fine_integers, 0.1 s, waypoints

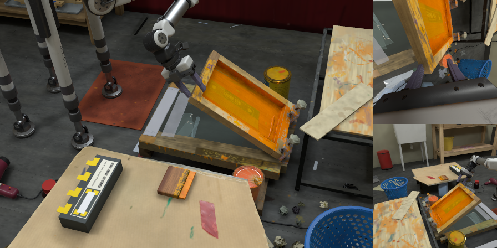R 623 -161 354, 57 -3 -82, 82 -5 57, 57. Base. Camera 958 -1358 1359, -22 70 -68, 97 25 -5
62267,-16050,35426,19284,18140,5727,5701,0,0,0

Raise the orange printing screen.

68938,-16359,41208,18617,17522,6410,5517,28,-9,-1
